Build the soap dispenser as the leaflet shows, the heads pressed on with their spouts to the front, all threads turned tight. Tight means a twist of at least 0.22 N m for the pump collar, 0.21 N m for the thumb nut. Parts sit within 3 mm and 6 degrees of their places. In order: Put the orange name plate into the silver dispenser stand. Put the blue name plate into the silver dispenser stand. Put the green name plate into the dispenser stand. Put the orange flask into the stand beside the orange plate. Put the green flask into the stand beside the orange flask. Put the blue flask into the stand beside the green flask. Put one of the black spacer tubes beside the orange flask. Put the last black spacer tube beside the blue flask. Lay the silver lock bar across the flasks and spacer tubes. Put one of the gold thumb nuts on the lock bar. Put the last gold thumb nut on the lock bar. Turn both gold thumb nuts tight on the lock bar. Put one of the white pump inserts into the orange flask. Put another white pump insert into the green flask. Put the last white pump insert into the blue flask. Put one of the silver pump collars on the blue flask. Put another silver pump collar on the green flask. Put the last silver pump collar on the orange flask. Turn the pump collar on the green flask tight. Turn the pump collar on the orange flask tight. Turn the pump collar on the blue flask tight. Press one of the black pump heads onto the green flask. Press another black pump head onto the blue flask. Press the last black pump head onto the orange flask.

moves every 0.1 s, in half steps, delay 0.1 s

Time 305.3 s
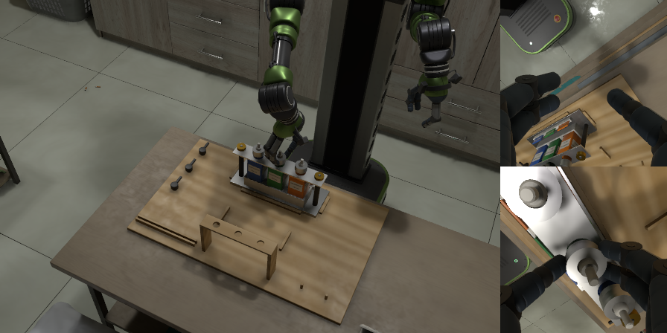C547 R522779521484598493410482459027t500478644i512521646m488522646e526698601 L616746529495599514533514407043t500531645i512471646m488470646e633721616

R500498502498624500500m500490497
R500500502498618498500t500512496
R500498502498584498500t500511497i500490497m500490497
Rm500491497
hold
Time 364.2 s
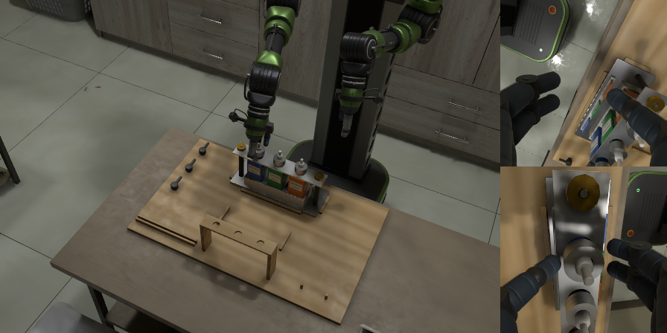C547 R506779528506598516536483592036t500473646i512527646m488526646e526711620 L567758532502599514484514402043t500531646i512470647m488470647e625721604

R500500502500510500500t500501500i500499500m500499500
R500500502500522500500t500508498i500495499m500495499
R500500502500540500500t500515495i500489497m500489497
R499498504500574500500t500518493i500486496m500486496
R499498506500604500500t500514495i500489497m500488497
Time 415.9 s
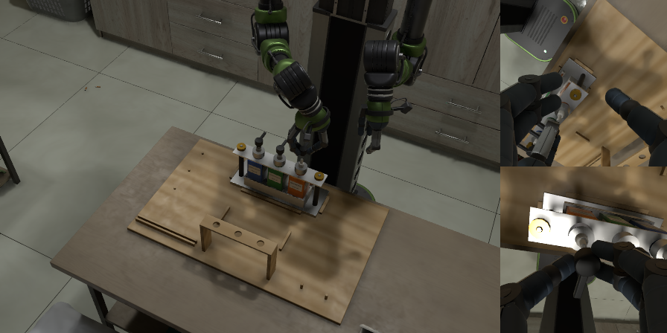C547 R537766512488599502402488515013t500486644i512515646m488516646e516730597 L575741499499599514506514401040t500529646i512472647m488472647e609733569

R503528503t500522489
R502516502499498504500
hold
hold
hold
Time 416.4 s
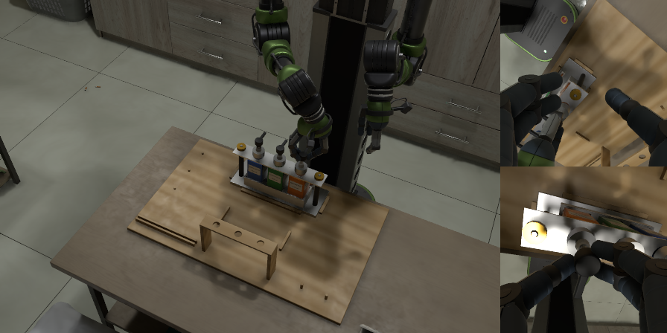C547 R537769512485599502402485513013t500485644i512515646m488515646e516730597 L575741499499599514506514401040t500529646i512472647m488472647e609733569

hold
hold
R497500503
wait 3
Ri500479491m500479490
hold
hold
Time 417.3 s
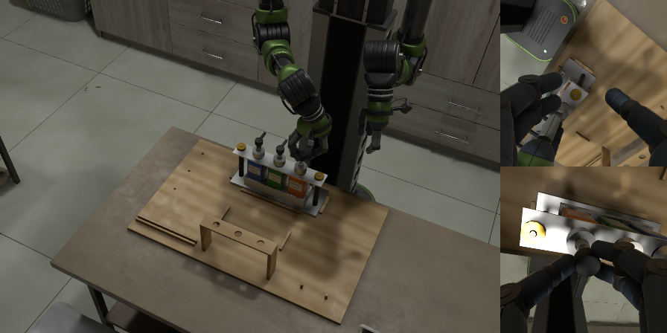C547 R537769512485599502402485513013t500485644i512515646m488515646e516730597 L575741499499599514506514401040t500529646i512472647m488472647e609733569

R499504504
R499510504
R499518504
R497528503
R497534505t500523489i500479490m500479491
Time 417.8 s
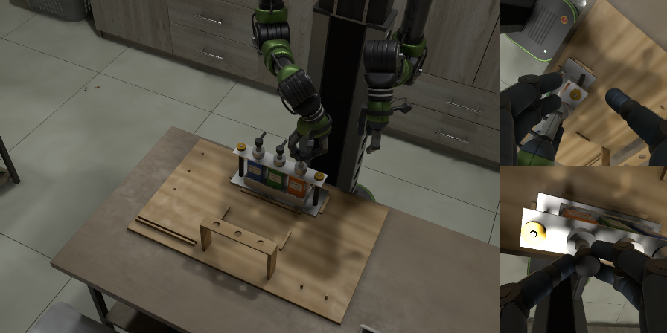C547 R537769512485599501402485513013t500485644i512515646m488515645e516730597 L575740499499599514506514401040t500529646i512472647m488472647e609733569

R496540507t500526486
R496538507t500529483i500477489m500478491
Rt500531481i500475488m500476490
R494522509t500532479i500473487m500474489
R494510509t500532480m500473489
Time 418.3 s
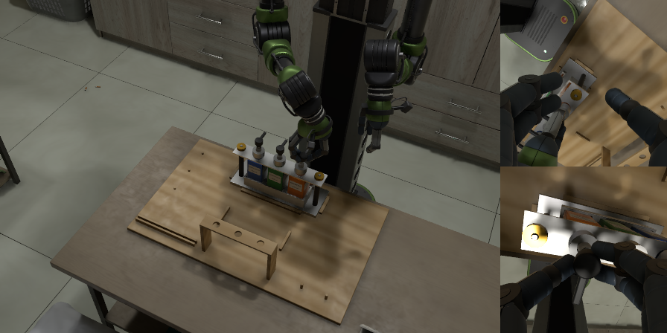C547 R538770512485599501402485513012t500486643i512515645m488515643e516730597 L575741499499599514506514401040t500529646i512472647m488472647e609733569

R494504507i500472487
R494500507
R497500505
hold
hold
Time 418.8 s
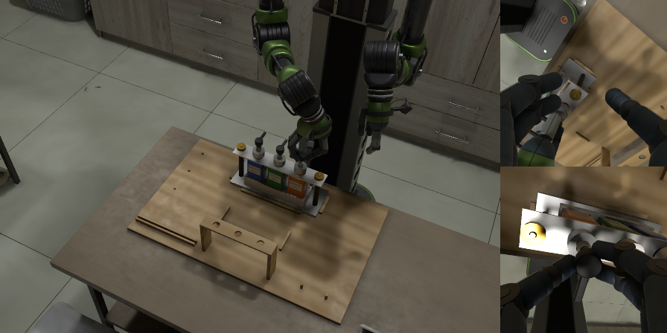C547 R537769512485599502402485513012t500487642i512516645m488515645e516730597 L575741499499599514506514401040t500529646i512472647m488472647e609734569

hold
Rm500472486
R499502504
R499498504
R499492504
R499482504
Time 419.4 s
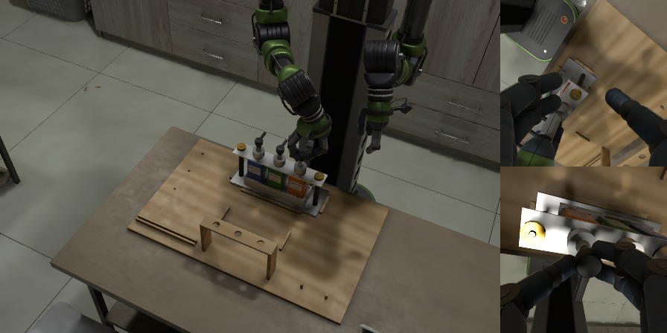C547 R537769512485599502402485513012t500487643i512516645m488515645e516730597 L575741499499599514506514401040t500529646i512472647m488472647e609733569

R500472502
R500472502
R500478502
R500486502
hold
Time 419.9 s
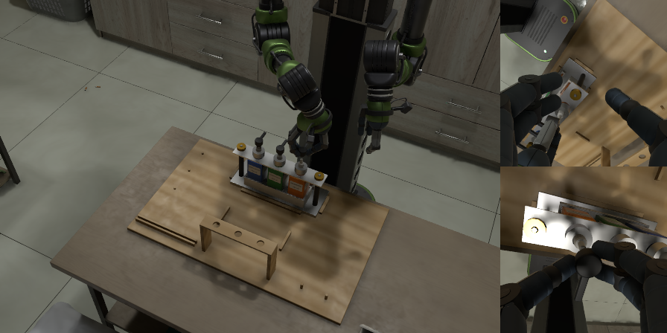C547 R537764512485599502402485513012t500487643i512516645m488515645e516730596 L575741499499599514506514401040t500529646i512472647m488472647e609733569

hold
hold
R501506504
R501514504500502500500
R501524504
R500528502500502500500
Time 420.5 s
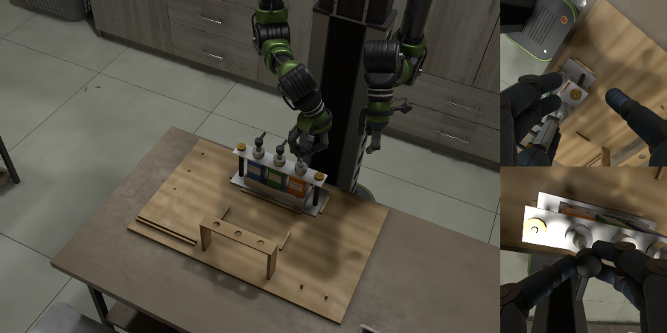C547 R537767512485599502402485514012t500487643i512516645m488515645e516730597 L575741499499599514506514401040t500529646i512472647m488472647e609733569

R500524502500502500500
R500516502
R500508502
Rt500531481m500471485
hold
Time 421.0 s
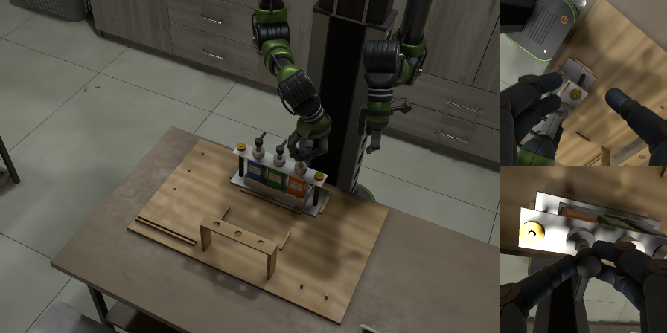C547 R537769512485599503402485515012t500487642i512516645m488515645e516730597 L575741499499599514506514401040t500529646i512472647m488472647e609733569

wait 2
R501502504
R501510504
R501518504
R499526504
R499532504
R499536504
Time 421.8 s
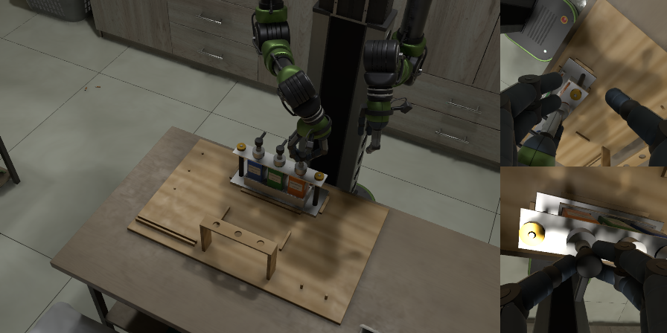C547 R537771513485599502402485515012t500487642i512516645m488515645e516730598 L575740499499599514506514401040t500529646i512472647m488472647e609733569

R499534504t500531481m500472487
R499534504
R499530504
R497518503
R497506503
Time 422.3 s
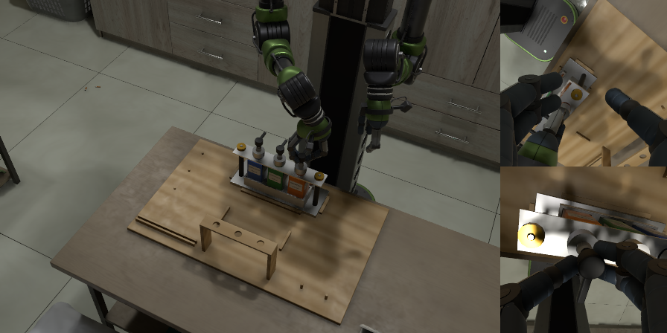C547 R537772513485599501402485515011t500489641i512517645m488517645e516730598 L575740500499599514506514401040t500529646i512472647m488472647e609733569

R497500503 L500500498
R497494503
R499494504
hold
hold
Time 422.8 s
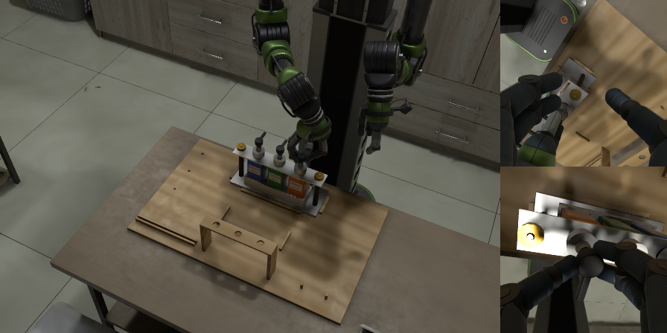C547 R537771512485599503402485515012t500488642i512517646m488516646e516730598 L575741499499599514506514401040t500529646i512472647m488472647e609734569

hold
hold
R500500502t500524487i500477490m500478490
R500502502t500509497i500492498m500492498
R500504502t500499500i500501500m500501500
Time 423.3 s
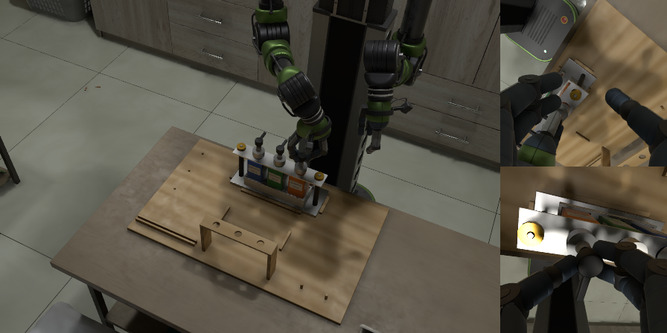C547 R537771513485599502402485515013t500487642i512517646m488516646e516730598 L575741499499599514506514401040t500529646i512472647m488472647e609733569

R500500502t500498500i500502500m500502500
R499484504t500497500i500503500m500503500
R501460504t500496500i500503500m500504500
R510424510t500486502i500511500m500512500
R521402519t500486502
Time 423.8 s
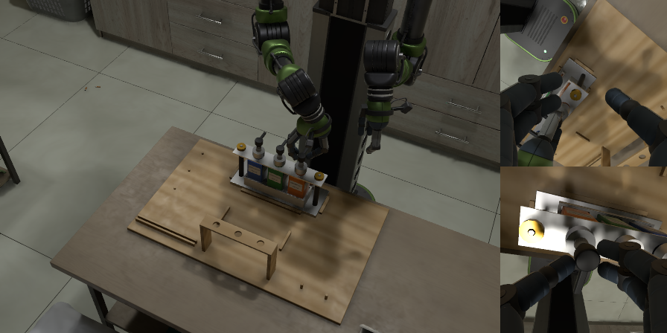C547 R537766513485599502402485515025t500481643i512523646m488523646e516730597 L575741499499599514506514401040t500529646i512472647m488472647e609733569

R539408529t500489502m500508500
R552434534
R545464528t500497501
hold
hold
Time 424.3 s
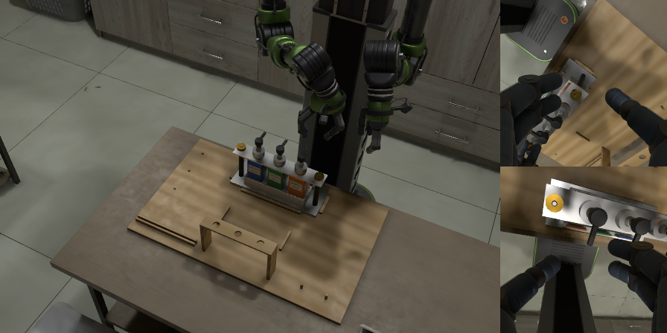C547 R546752518485599502402485515045t500469645i512531646m488530646e519730596 L575741499499599514506514401040t500529646i512472647m488472647e609733569

hold
hold
hold
hold
hold
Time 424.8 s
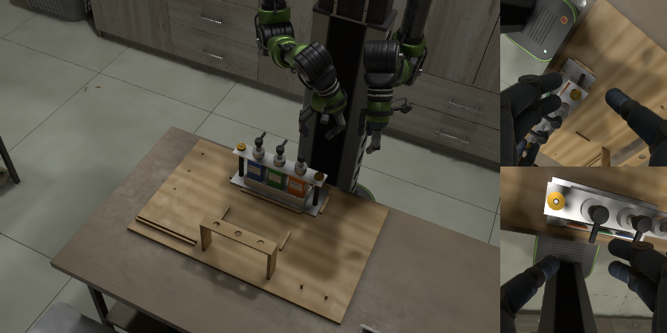C547 R546752518485599503402485515045t500469645i512531646m488530646e519730596 L575741499499599514506514401040t500529646i512472647m488472647e609733569

hold
hold
hold
hold
hold
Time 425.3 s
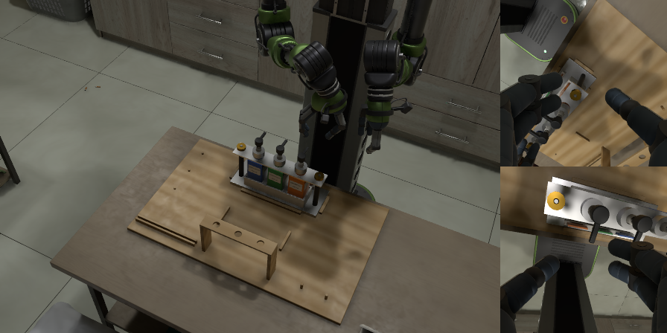C547 R546753518485599503402485515045t500469645i512531646m488530646e519730596 L575741499499599514506514401040t500529646i512472647m488472647e609733569

done
